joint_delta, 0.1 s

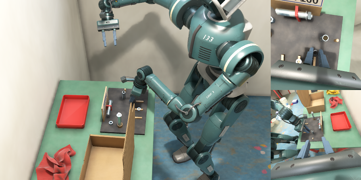R joints 3 75 6 103 -61 76 -57, 419 -342 250, 25 71 -66, 93 -36 -4, 40. L joints 46 0 -74 88 -146 85 38, 407 -124 39, 25 -21 -94, -63 -77 1, 19. Torso joints 432. Base. Camera 919 1006 1413, -29 -62 -73, -89 45 -2

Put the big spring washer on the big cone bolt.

R500500500500500500500500 L523508533532511555542481 B500500500
